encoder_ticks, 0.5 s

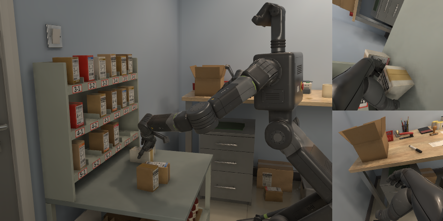R joints 10 44 0 134 -2 -100 118, 449 -420 961, 77 0 -64, 0 -100 0, 75, tips 15 2 124, 21 92 125, 4 92 125, -13 92 122, -27 90 109. L joints 44 54 -54 77 100 -44 -93, 550 322 743, 46 6 -89, -15 99 0, 75, tips 15 -1 124, 21 -91 125, 3 -91 125, -12 -92 121, -28 -93 108. Torso joints 264. Base. Camera -278 1477 1237, 51 -84 -19, -86 -52 -1
2162,2551,2048,3570,2028,908,3395,75,15,2,124,21,92,125,4,92,125,-13,92,122,-27,90,109,2552,2664,1437,2922,3188,1551,990,75,15,-1,124,21,-91,125,3,-91,125,-12,-92,121,-28,-93,108,264,0,0,2048

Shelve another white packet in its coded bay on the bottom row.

2162,2551,2048,3570,2028,908,3395,75,15,2,124,21,92,125,4,92,125,-13,92,122,-28,93,107,2550,2657,1438,2910,3188,1553,981,65,15,-6,124,21,-86,125,4,-86,125,-12,-87,121,-28,-88,109,264,0,0,2048
